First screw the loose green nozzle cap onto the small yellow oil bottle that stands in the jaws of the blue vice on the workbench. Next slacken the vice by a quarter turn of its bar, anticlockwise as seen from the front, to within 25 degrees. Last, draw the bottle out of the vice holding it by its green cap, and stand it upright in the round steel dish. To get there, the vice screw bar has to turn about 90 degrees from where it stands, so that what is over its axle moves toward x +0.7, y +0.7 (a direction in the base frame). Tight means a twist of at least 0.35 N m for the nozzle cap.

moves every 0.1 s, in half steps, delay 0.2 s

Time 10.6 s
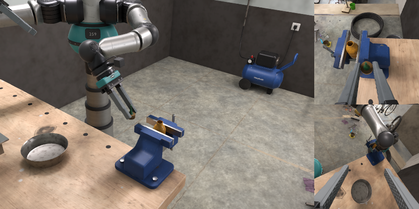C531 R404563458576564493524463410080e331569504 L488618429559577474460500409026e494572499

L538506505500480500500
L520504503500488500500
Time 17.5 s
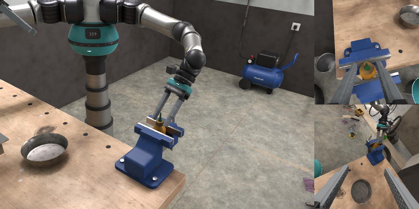C531 R404563458576564493524463410080e330569504 L508625429461578450421499561042e533574527

L500500500500438502500
L502500500500436500500e503494505
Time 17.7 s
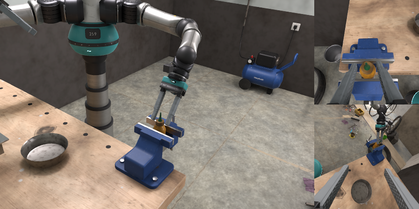C531 R404563458576564493524463410080e331569504 L508624429474577442409500542042e536572530

L504500501502434500500
L504500499500430500500
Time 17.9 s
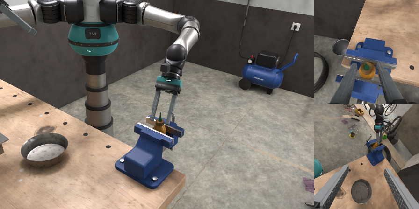C531 R404563458576564493524463410080e330569504 L508624430488577438402500519042e536571531

L505500497500426500500
L504498499500426500500
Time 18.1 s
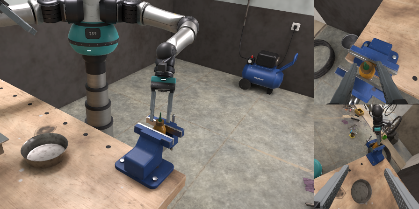C531 R404563458576564493524463410080e330569505 L508624430504577437400500494042e535571529

L504500501500426498500e449496438
L504500501500424498500
